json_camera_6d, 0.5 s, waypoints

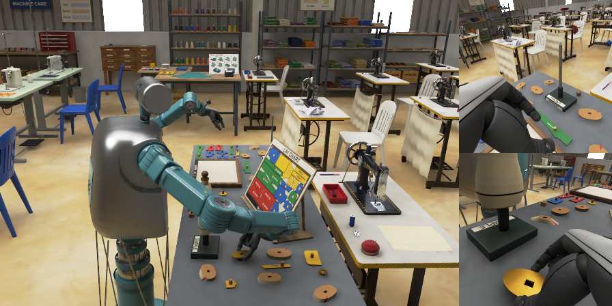R 47 361 1479, -55 83 8, -36 -32 88, 25, tips 15 18 124, 15 72 126, 6 44 65. L -43 -137 2119, 54 83 12, -33 34 -88, 18, tips 15 -24 124, 15 -70 125, 7 -43 74. Base. Camera 854, 1 -94 -33
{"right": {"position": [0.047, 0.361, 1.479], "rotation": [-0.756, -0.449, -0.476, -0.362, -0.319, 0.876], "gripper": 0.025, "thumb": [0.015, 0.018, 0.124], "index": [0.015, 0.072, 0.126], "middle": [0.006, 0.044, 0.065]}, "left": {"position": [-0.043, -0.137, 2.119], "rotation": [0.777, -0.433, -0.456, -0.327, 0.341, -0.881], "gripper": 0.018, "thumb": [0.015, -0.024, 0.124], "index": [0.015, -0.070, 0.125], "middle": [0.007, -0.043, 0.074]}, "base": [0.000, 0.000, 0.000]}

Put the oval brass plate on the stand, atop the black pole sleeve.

{"right": {"position": [0.058, 0.274, 1.443], "rotation": [-0.828, -0.505, -0.245, -0.069, -0.343, 0.937], "gripper": 0.010, "thumb": [0.016, 0.031, 0.122], "index": [0.016, 0.059, 0.123], "middle": [0.006, 0.045, 0.063]}, "left": {"position": [-0.043, -0.136, 2.119], "rotation": [0.777, -0.434, -0.456, -0.327, 0.341, -0.881], "gripper": 0.017, "thumb": [0.016, -0.025, 0.124], "index": [0.015, -0.070, 0.125], "middle": [0.007, -0.044, 0.074]}, "base": [0.000, 0.001, 0.000]}
